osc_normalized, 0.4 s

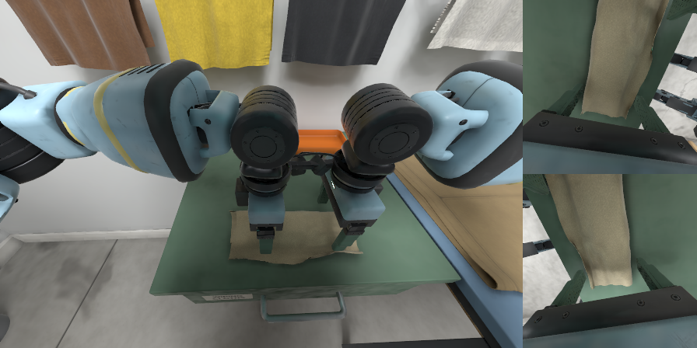R 421 -137 847, 0 -1 -100, 100 3 0, 92. L 416 -7 847, 1 -1 -100, -100 -1 -1, 92. Base. Head 0 45. Camera 241 0 1155, 71 0 -71, 0 -100 0

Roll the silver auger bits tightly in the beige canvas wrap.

[0.008, 0.001, -0.130, 0.011, 0.002, 0.001, -0.67, 0.014, -0.004, -0.123, 0.000, 0.000, 0.000, -0.67, 0.000, 0.000, 0.000, 0.000, 0.000]
